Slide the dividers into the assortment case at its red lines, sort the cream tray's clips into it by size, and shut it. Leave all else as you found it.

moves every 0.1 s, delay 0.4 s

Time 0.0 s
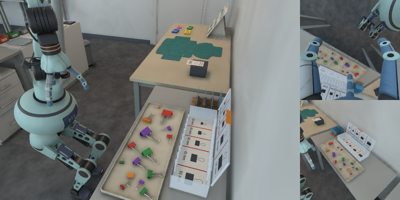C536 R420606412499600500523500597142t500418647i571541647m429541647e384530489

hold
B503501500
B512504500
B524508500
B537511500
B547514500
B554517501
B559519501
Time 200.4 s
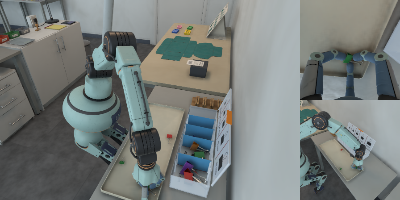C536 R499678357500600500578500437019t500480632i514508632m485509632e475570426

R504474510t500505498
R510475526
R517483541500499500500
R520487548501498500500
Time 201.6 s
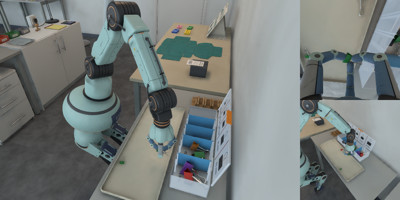C536 R513663391500600499580499441015t500481633i511507631m488508631e478550450

R526490545501498500500
R534493535501498500500
R544496526501498500500
R549499518
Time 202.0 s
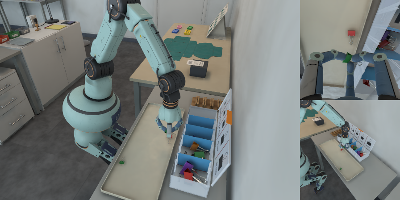C536 R522658413500600499582499443015t500480633i511507631m488508631e477544463

R550502514501499500500
R537509509
R521516505500499499500
R508511502
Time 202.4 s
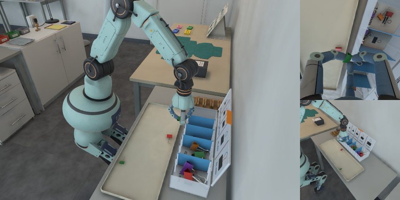C536 R538656427500600499583500445015t500480633i511507631m488508631e480543469

R502504500
hold
hold
R499499500t500504498i498498499m502498499
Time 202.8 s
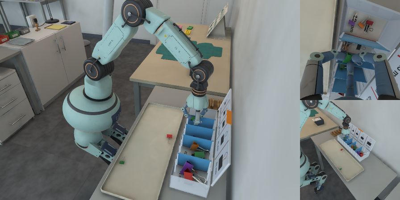C536 R552660430499600500584500446015t500480633i511507631m488508631e490550468

R499496500t500501499i499499499m501499499
R500491500t500499500i501500500m499500500
R500487500t500497500i503502500m497502500
R500487500t500495499i505503500m495503500
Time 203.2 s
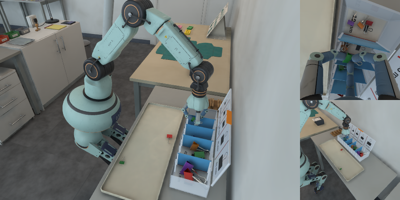C536 R552660430500600500584500446015t500480633i511508631m488508631e490551467

R500490500t500493500i510505501m490505501
R501495500t500497500m492503501
Rm495502501
R500500500
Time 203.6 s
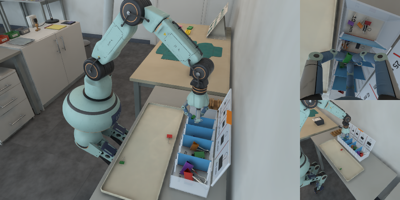C536 R552656430500600500584500446019t500478633i512509631m487509631e489549468

Rt500501500
hold
hold
hold
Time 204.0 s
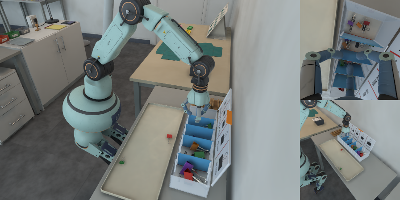C536 R552654430500600500584500446034t500474633i521513632m479512632e488549469

hold
R487499496500505502500t500492502i510505505m490505505
R473497492499510505500t500487509i516509513m484509513
R464496489499514506500t500480513
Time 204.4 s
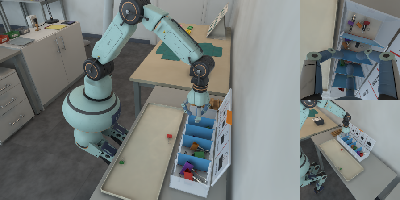C536 R552654430500600500584500446034t500475633i522513632m478513632e488549469

R460496487499515507500i511506508m489507508
R459497487499516508500
R461497487498516508500
R461503487498516508500
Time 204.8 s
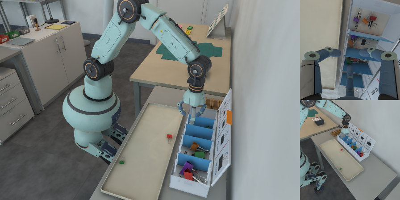C536 R545653428496600499578503438059t500465639i533520642m467519641e486547469

R463509488499515507500
R468514490499514507500
R475515492499511506500
R486511495499507504500
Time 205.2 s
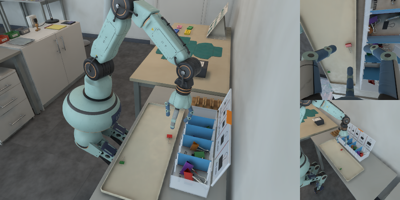C536 R527652422485599499560509421078t500453647i541524646m460524646e480544469

hold
hold
hold
hold
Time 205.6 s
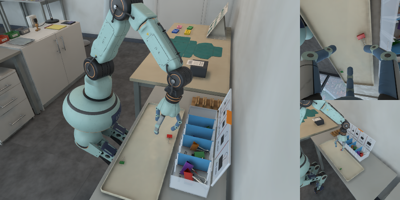C536 R514658418476597502543512411078t500453646i541524646m460524646e479544465

hold
R498517501500501500500
R496533501500502500500
R497532500500502500500
R499522500
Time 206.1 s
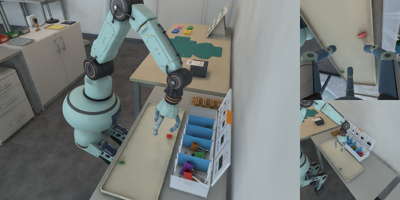C536 R513658418476597502542512410078t500453646i541524646m460524646e480545465

R499512501
R499507501
R497503502
R494502504i502501501
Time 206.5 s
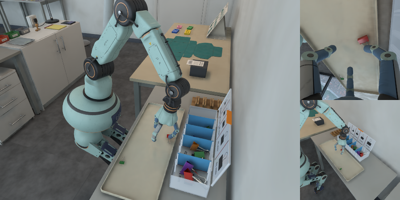C536 R512670418475597502540513409078t500453646i541524646m460524646e484549461

R490502507i503500501
R487502509
R487503508
R490503506i498494501
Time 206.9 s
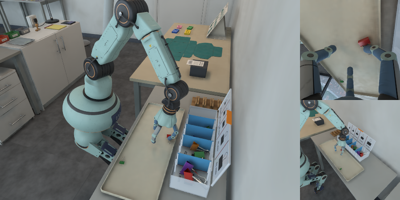C536 R512672419476597502540512409078t500453646i540524646m460524646e484549461

R494497504501500502500i497492501
R499492501i496492501
R501492499
Ri499501500
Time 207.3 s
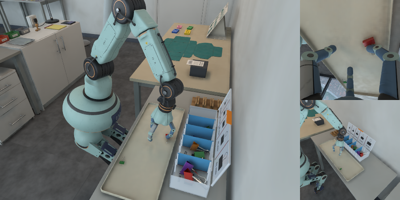C536 R508671422478597502540511409082t500453646i544529646m460524646e482547463

hold
hold
R501489500t500508495i489495489m510494490
R502479499500499500500t500512490
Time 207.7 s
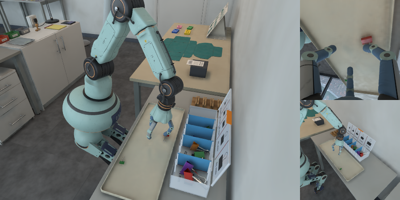C536 R507669422476597502540512409077t500453646i541521647m460524646e481546464

R505484497500494497500t500512489i489494488m512493488
R508495495501488494500t500512491i491494494m510494494
R510501493501484492500i491495497m509494497
R511504493501482492500i494497499m506496499
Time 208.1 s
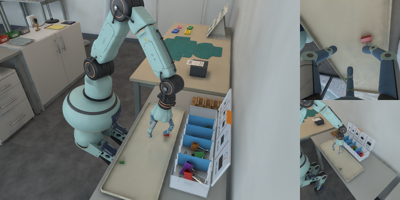C536 R508665422476597502540512409064t500458644i534519641m466520641e480545464

R511506493501482492500t500503499i496498499m504498499
R512506493501483492500t500503500
R512506492501483491500t500494502m502499499
R511505493501484492500t500500499i495497498m505497498
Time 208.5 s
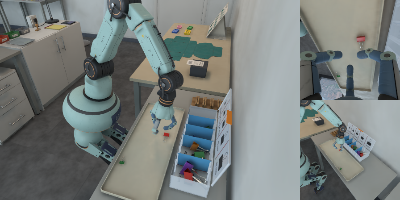C536 R511663420485599500557509419037t500472633i522513633m478513633e477543466

R506504495501489495500t500502499i499499500m501499500
Rt500507498i497498499m503498499
R500500500t500505500i502501501m498501501
hold
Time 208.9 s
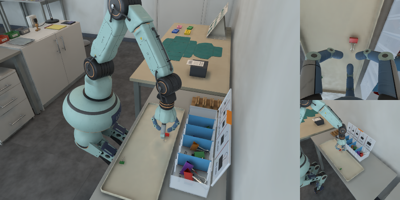C536 R517666416497600499577502437033t500471634i520512632m481511632e478544464

hold
hold
R499514500500508500500t500505500i496498500m504498500
R498526501500515500500
